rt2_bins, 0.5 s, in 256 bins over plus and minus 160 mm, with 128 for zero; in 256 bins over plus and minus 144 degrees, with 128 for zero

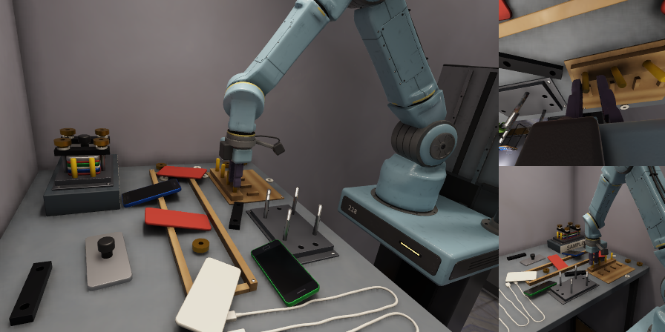R 516 -108 49, 0 0 -100, -1 -100 0, 21. Camera 769 461 318, -42 -84 -34, -91 41 11

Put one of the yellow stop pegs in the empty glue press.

0 128 128 128 128 128 128 255
